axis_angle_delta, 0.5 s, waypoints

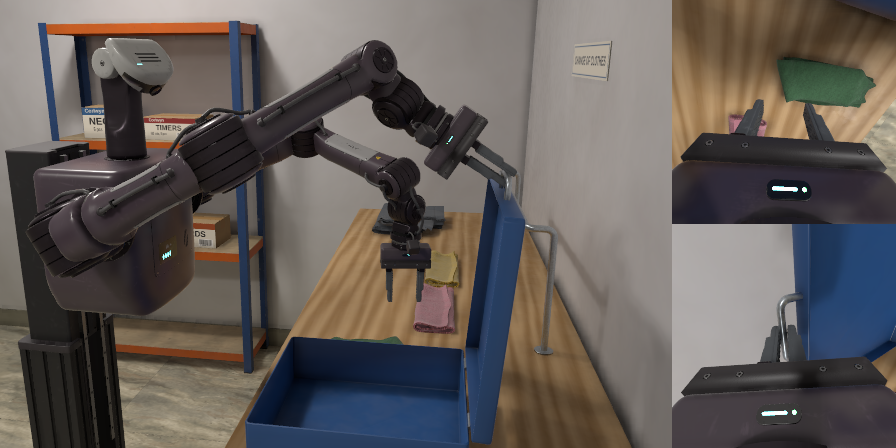R 735 -34 491, 84 -1 -54, -54 0 -84, 10. L 557 287 145, 0 0 -100, -99 -17 0, 55. Base. Camera 650 -1049 674, -18 95 -26, 98 19 0

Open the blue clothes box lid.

right position: 0.8 0.5 0.1; rotation: -0.06 -0.58 0.81 1.3; gripper: 0.7
left position: 0.0 0.0 0.0
base: 0.0 0.0 0.0
